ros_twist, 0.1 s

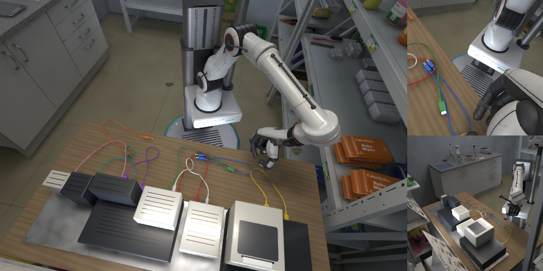R 566 62 112, 27 -21 -94, -96 -8 -25, 11, tips 24 42 155, 25 87 157, 9 62 105, -14 57 94, -30 55 84. Base. Camera 866 -269 810, -54 18 -82, 23 97 5

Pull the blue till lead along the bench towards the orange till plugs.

twist: {linear: {x: -0.047, y: 0.000, z: -0.048}, angular: {x: 0.17, y: 0.24, z: -0.58}}
gripper: {position: 0.010}
thumb: {thumb_x: 0.002, thumb_y: -0.011, thumb_z: -0.009}
index: {index_x: -0.001, index_y: -0.032, index_z: -0.014}
middle: {middle_x: 0.000, middle_y: 0.000, middle_z: -0.016}
ring: {ring_x: 0.000, ring_y: 0.000, ring_z: 0.000}
little: {little_x: 0.000, little_y: 0.000, little_z: 0.000}
cmd_vel: {linear: {x: 0.000, y: 0.000}, angular: {z: 0.00}}
